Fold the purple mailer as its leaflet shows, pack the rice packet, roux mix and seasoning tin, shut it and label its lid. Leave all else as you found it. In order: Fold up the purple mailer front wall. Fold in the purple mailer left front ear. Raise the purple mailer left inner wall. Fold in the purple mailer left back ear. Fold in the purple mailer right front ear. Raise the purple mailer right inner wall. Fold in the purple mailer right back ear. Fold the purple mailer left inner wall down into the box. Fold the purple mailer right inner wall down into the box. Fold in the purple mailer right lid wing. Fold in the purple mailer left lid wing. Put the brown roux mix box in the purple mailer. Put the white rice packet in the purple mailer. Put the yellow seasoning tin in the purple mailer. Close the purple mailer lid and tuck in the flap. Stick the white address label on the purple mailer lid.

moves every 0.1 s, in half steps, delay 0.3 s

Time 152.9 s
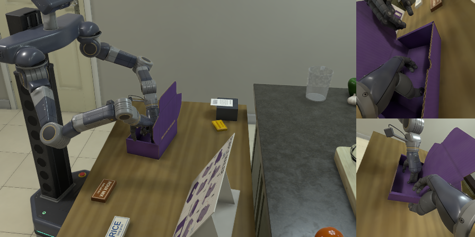C530 R460728601490599513562496578037t515521624i524573625m506572625r490541570l479539559e381709570 L471754638502600501474500597058t515488624i523413625m506418625r490459565l478461559e453706740

R495492478513532512500r500499499
R495492476513532510500r500499499
R495494476515530509500e477506492
R494494474515530509500
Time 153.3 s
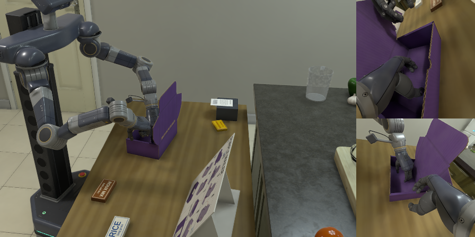C530 R458726596484595525579497561037t515521624i524573625m506572625r490541567l479539559e379710569 L471754638502600501474500597058t515489624i523413625m506418625r490459565l478461559e453706740

R493494473516530508500
R494494474516530507500
R492494475516530507500
R490496476516530507500
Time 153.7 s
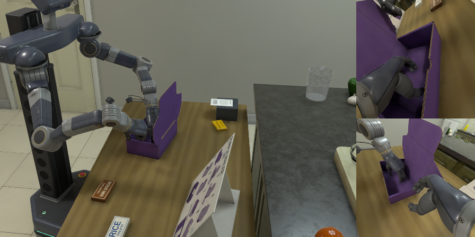C530 R457724591485591539591498540037t515521624i524573625m506572625r490540567l479539559e374712568 L471754638502600501474500597058t515489624i523413625m506418625r490459565l478461559e453706740

R489496474517530504500
R488496475519530503500
R488498475518530501500
R488498477516530502500
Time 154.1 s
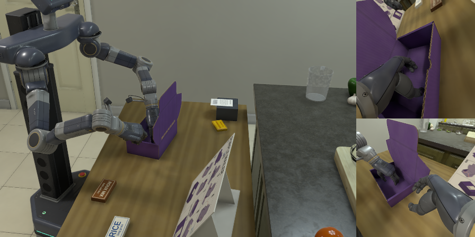C530 R455722586491584553598499518037t515521624i524573625m506572625r490540567l479539559e368716569 L471754638502600501474500597058t515489624i523413625m506418625r490459565l478461559e453706740

R490500480513526501500
R492500486511518500500
R495500493504510500500
R499500498
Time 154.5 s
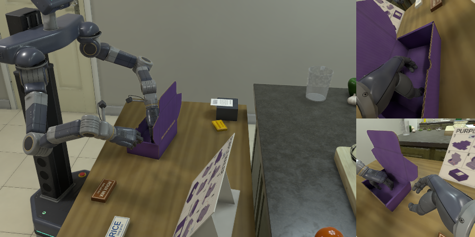C530 R453721581504576564600500494037t515521624i524573625m506572625r490540567l479539559e362721572 L471754638502600501474500597058t515489624i523413625m506418625r490459565l478461559e453706740

hold
hold
hold
R518500501506506500500
